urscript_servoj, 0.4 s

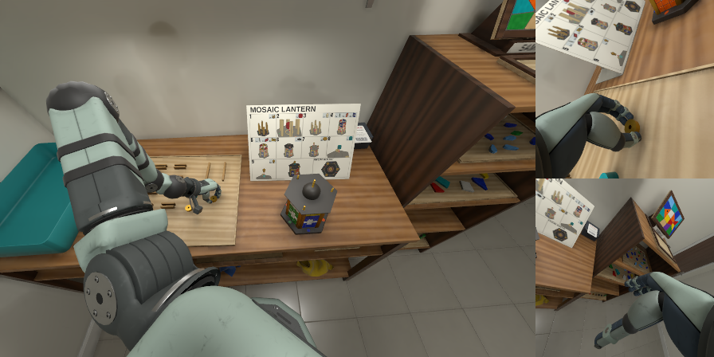R joints 169 53 58 123 79 -21 -25, 404 -251 422, 1 0 -100, 100 0 1, 81, tips 13 -10 103, 18 89 104, 3 90 105, -11 90 102. L joints 135 56 -38 116 -34 16 -74, 341 439 24, 0 0 -100, -100 7 0, 21, tips 12 -22 105, 20 -55 105, 5 -56 105, -8 -34 55. Torso joints 739. Base. Head 33 53. Camera 115 42 684, 51 33 -80, 55 -84 0
servoj([2.9489, 0.9226, 1.0067, 2.1490, 1.3773, -0.3673, -0.4302]) # right
rq_move(0) # right
set_thumb([0.013, -0.010, 0.103]) # right
set_index([0.018, 0.089, 0.104]) # right
set_middle([0.003, 0.090, 0.105]) # right
set_ring([-0.011, 0.090, 0.102]) # right
servoj([2.3558, 0.9712, -0.6558, 2.0326, -0.5854, 0.2771, -1.2834]) # left
rq_move(190) # left
set_thumb([0.012, -0.022, 0.105]) # left
set_index([0.020, -0.055, 0.105]) # left
set_middle([0.005, -0.056, 0.105]) # left
set_ring([-0.008, -0.034, 0.055]) # left
set_torso([0.739])
set_base([0.000, 0.000, 0.0000])
set_head([0.5779, 0.9198])

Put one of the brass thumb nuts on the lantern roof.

servoj([2.9492, 0.9235, 1.0065, 2.1493, 1.3775, -0.3671, -0.4307]) # right
servoj([2.3749, 0.9523, -0.6741, 2.0479, -0.5892, 0.2766, -1.2757]) # left
rq_move(243) # left
set_thumb([0.013, -0.034, 0.102]) # left
set_index([0.020, -0.051, 0.104]) # left
set_middle([0.005, -0.050, 0.103]) # left
set_ring([-0.008, -0.034, 0.052]) # left
set_base([0.000, 0.000, -0.0004])
